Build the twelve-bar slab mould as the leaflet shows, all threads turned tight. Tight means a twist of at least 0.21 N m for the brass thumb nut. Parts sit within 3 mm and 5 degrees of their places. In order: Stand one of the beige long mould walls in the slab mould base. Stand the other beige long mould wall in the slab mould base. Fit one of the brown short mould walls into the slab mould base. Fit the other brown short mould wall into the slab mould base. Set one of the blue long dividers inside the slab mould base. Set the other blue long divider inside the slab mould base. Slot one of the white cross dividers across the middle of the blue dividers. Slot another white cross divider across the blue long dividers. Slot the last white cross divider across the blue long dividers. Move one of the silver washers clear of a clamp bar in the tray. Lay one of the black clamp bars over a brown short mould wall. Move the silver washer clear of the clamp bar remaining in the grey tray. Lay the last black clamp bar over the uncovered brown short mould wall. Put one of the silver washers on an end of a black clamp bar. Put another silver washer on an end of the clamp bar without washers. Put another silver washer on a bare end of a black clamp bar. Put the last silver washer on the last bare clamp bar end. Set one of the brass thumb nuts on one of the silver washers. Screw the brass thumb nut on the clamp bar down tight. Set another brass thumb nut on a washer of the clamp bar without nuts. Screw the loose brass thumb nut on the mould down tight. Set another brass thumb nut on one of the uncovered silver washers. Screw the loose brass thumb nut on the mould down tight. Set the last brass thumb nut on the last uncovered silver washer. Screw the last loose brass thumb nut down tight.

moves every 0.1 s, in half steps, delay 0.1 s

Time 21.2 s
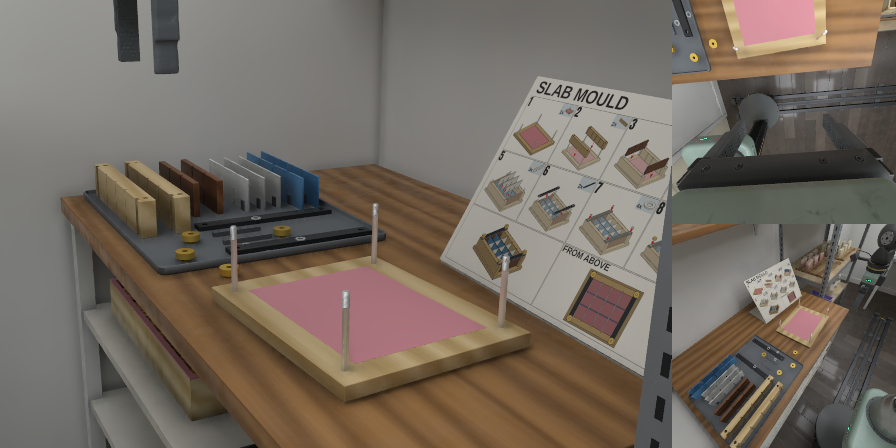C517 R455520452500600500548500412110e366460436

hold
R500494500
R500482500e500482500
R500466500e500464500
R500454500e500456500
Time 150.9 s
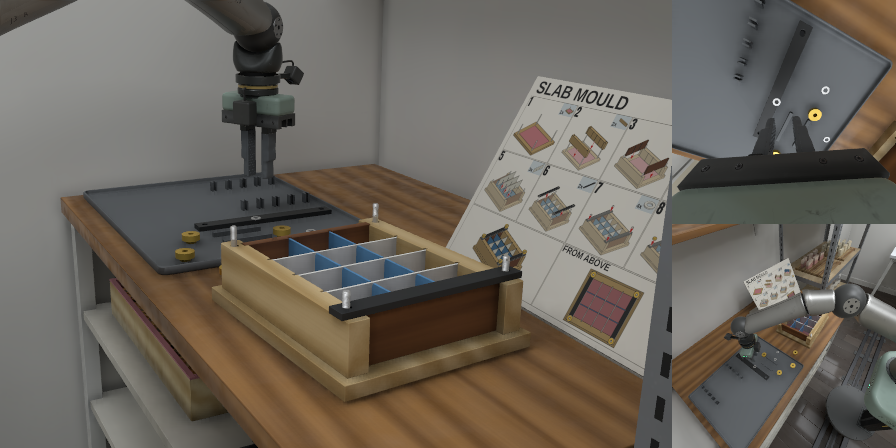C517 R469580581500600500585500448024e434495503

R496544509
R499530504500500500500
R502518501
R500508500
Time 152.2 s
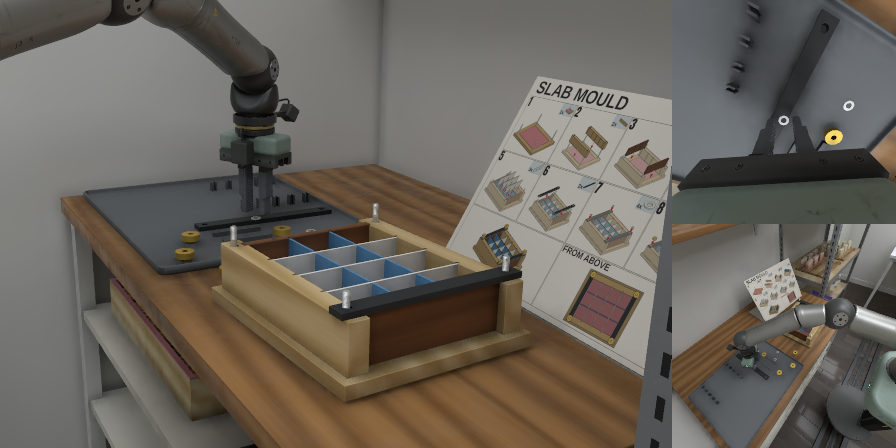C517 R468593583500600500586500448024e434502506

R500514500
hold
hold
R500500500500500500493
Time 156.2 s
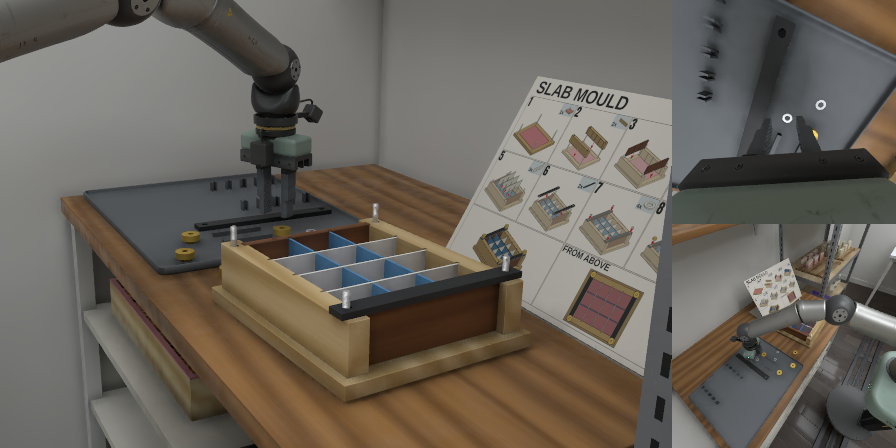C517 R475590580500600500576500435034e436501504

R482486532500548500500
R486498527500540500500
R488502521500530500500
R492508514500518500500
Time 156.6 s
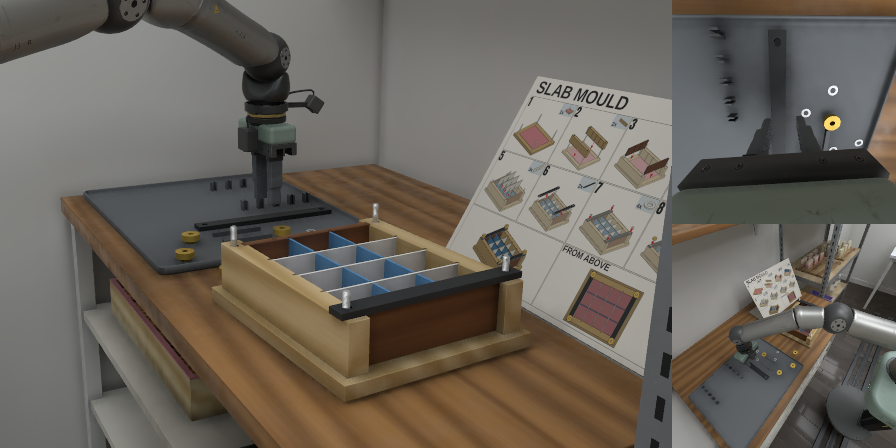C517 R472589586500600500552500415034e431505509

R498510506500508500500
R499506502
hold
R500500500500500500500
hold
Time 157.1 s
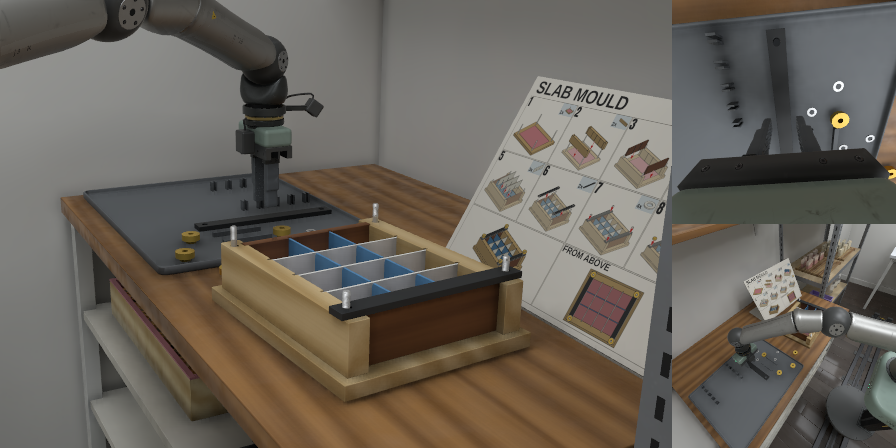C517 R472590587500600500549500413034e431507510

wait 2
R500510500
R500522500
R499528502
R500526500
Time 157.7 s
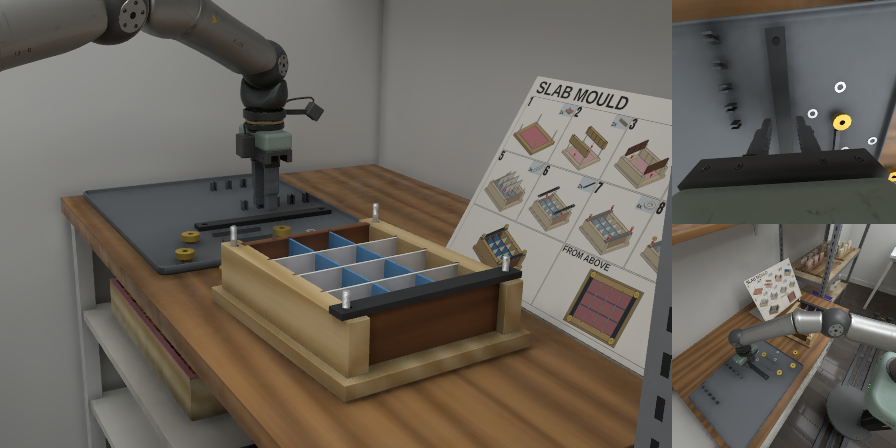C517 R472593587500600500549500413034e431509510

R500520500
R500514500
hold
hold
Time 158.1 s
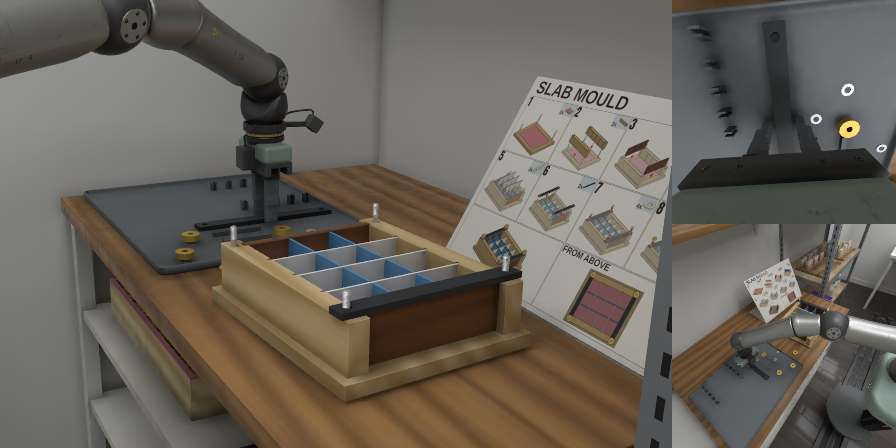C517 R471597587500600500549500413034e431511511

R500500500500500500466
hold
hold
hold
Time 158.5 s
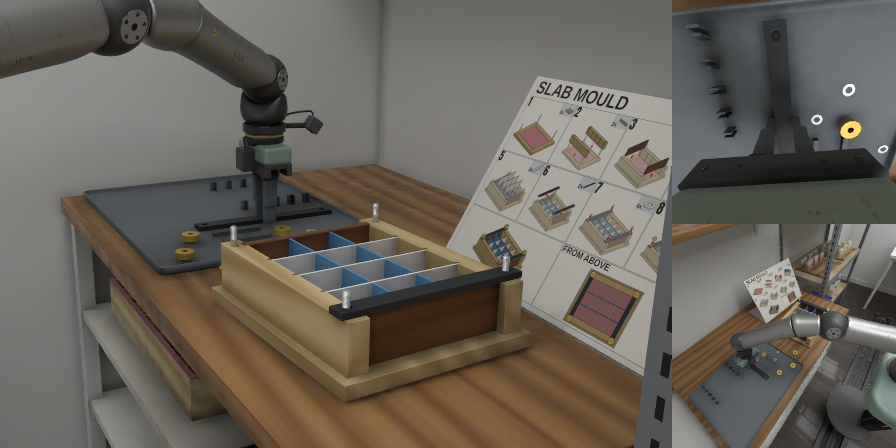C517 R471597587500600500549500413023e431511511

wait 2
R500486500
R500468500
R501440498
R502422494
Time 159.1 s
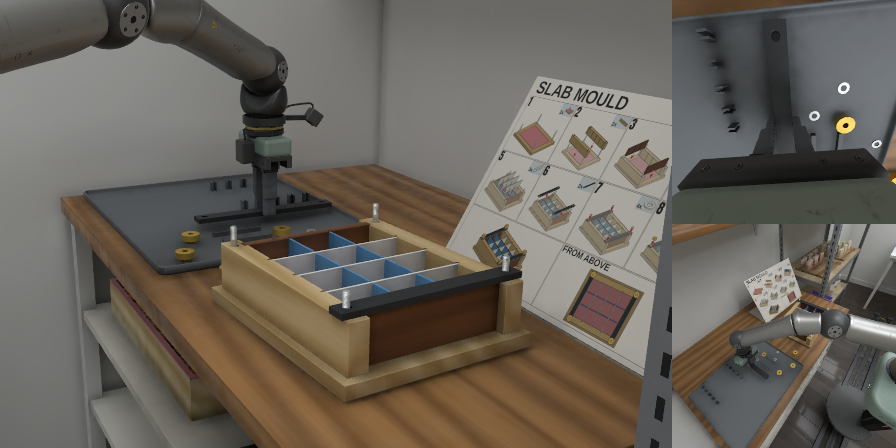C517 R472590587500600500549500413023e431506510

R505414482e505442476
R507416471e508434467
R511424453
R515434437500498500500
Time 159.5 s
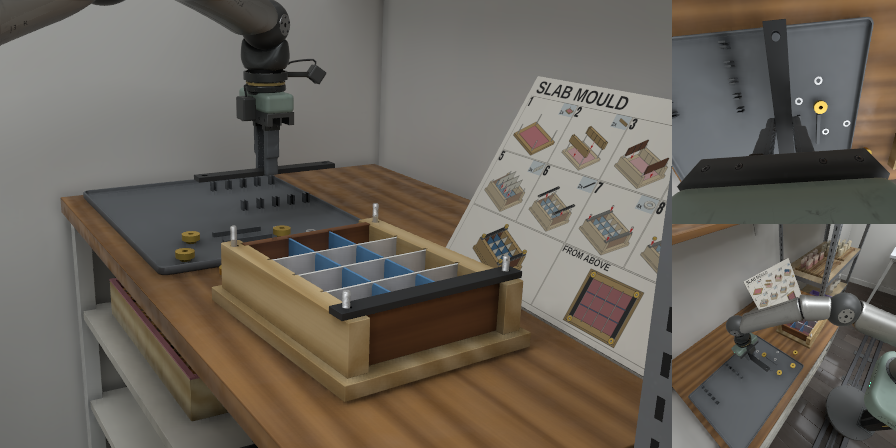C517 R473572580501600500549500413023e432491502

R520452420
R522472410499498502500
R523488406499498502500
R524496404500498500500
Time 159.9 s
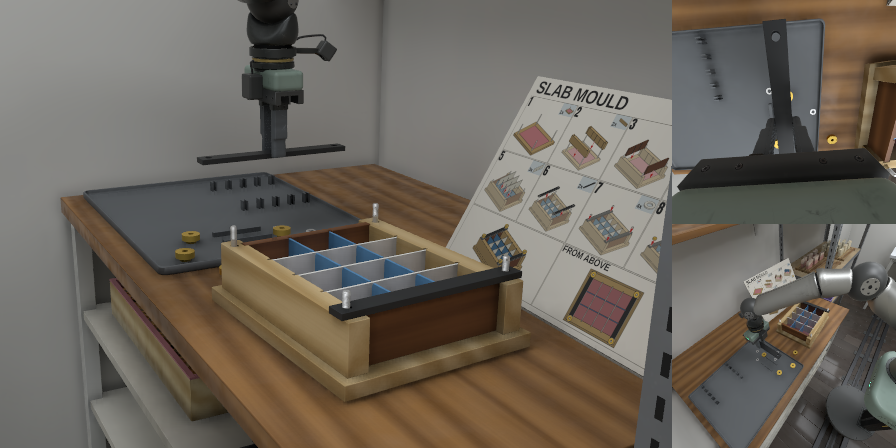C517 R478565561500600501550500414023e434475488

R524498402498498499500
R525498400498498499500
R526500403500498500500
R524500402499498502500e509470437
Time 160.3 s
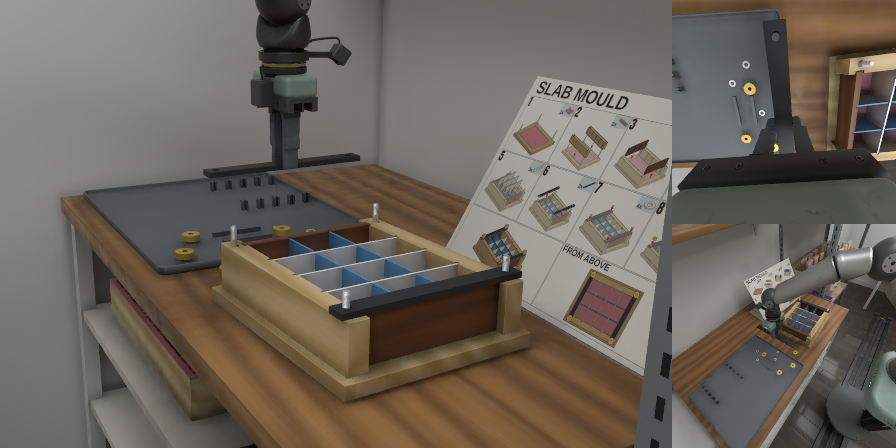C517 R484565539501600501552500414023e435465474

R523502406499498502500
R523504410500498500500
R518506424500498500500
R516508435
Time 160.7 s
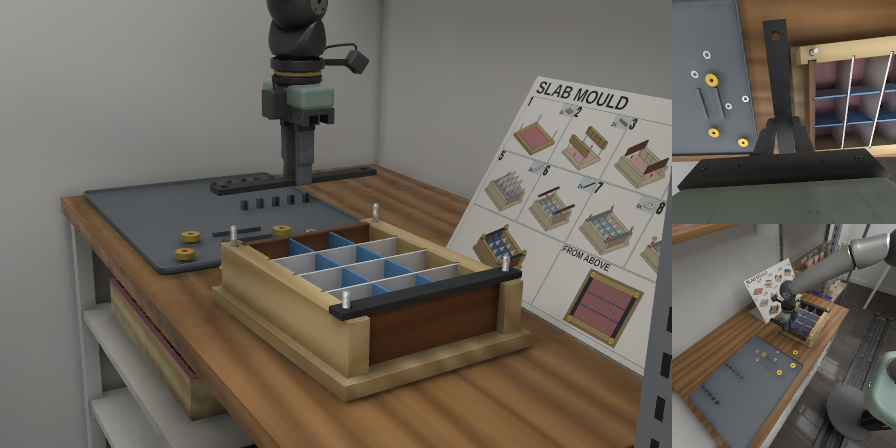C517 R489566520500600501553500415023e436460462

R515512450498498499500
R510516463
R506514479
R502512490
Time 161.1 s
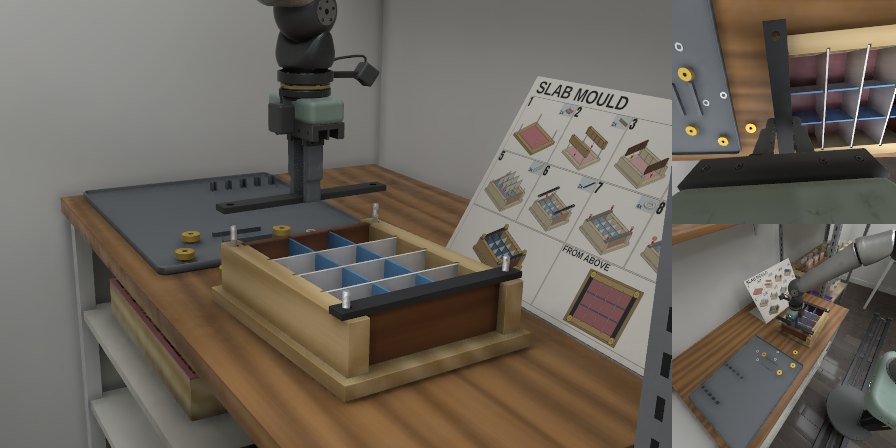C517 R491569511500600500554500416023e437459459

hold
R500502500
hold
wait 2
R503506499
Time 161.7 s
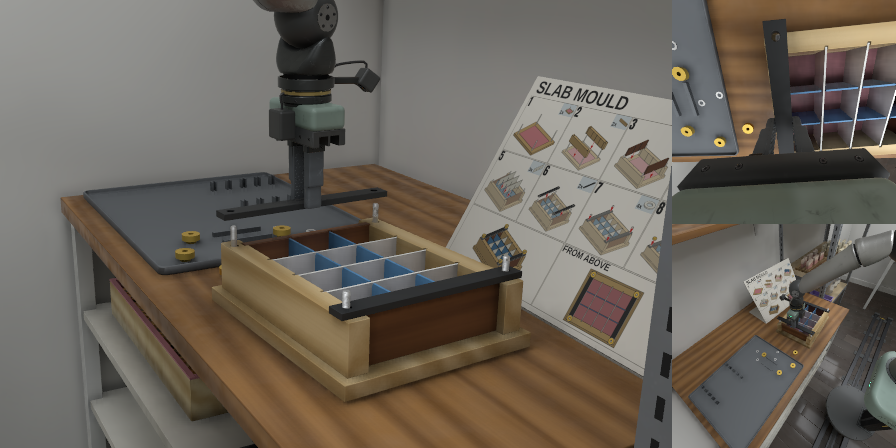C517 R491570511500600500554500416023e438459459

R507514498
R505514498
R503510499
R500510500
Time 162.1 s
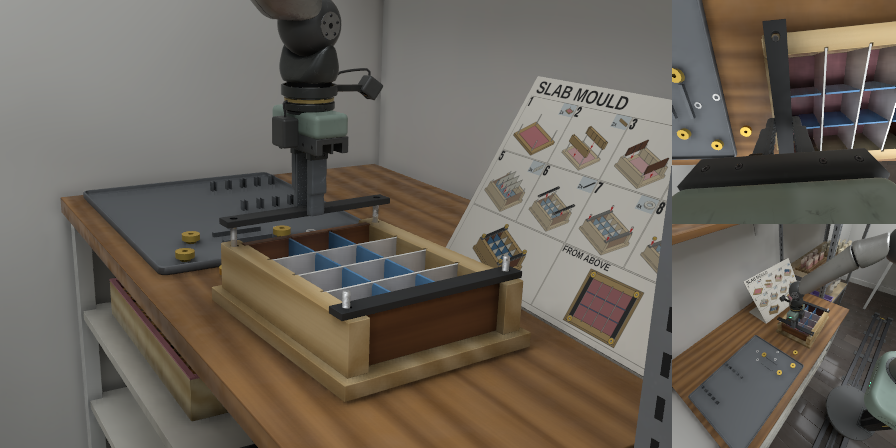C517 R492572510500600500554500416023e439461459

R500514500
R500522500
R500526500
R500520500
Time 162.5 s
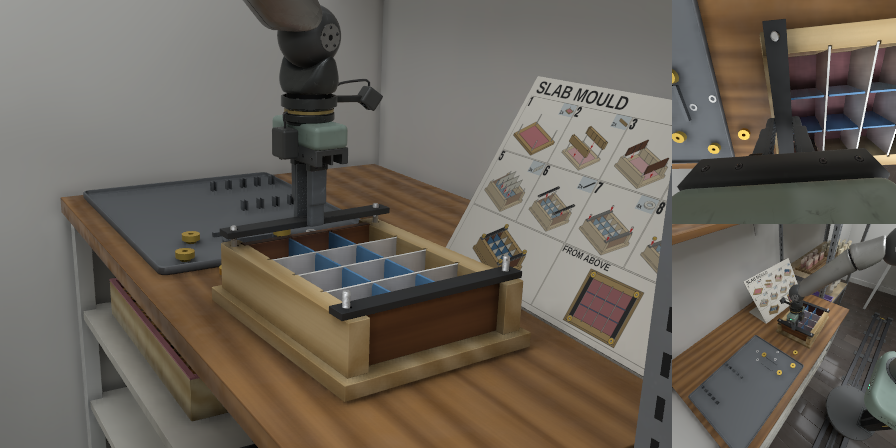C517 R492577510500600500554500416023e441463460

R500512500
R500506500
hold
hold
R500502500500500500513
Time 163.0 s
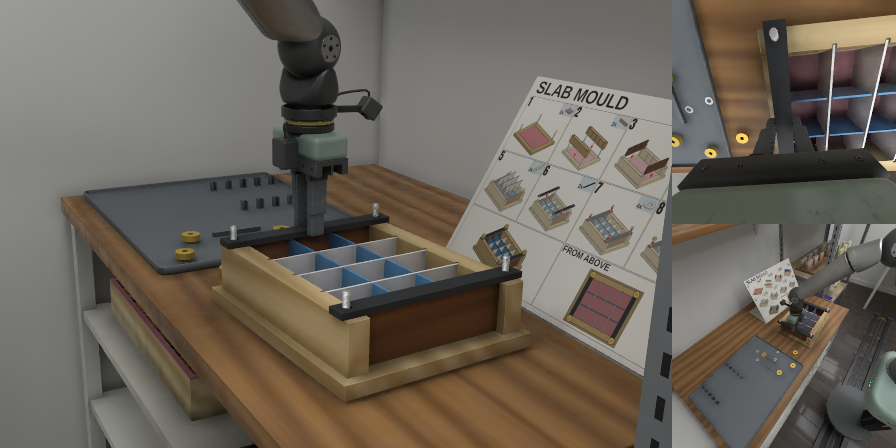C517 R492578510500600500554500416023e441464461

hold
R500500500
hold
R500492500
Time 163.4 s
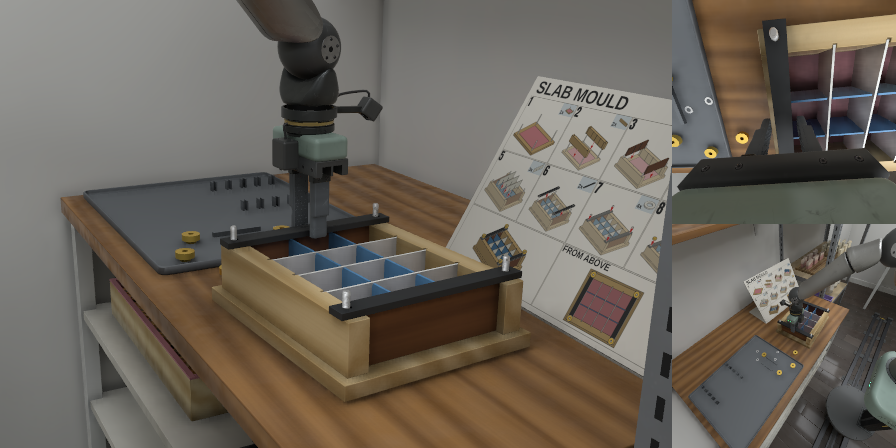C517 R492579510500600500554500416036e441464461

R500478500
R500468517500500500488
R499462549
R499468577500502500500
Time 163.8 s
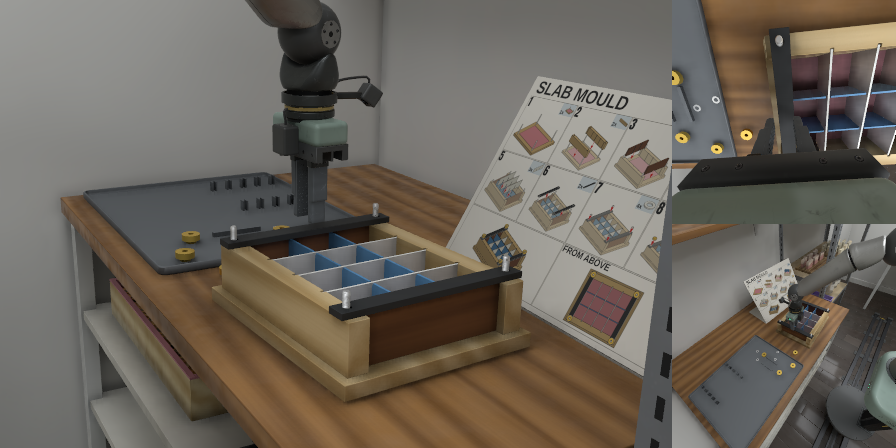C517 R492572515500600500554500416024e439462462

R499482592
R499492598500504500500
R498498600
R498500600500502500500e511550556
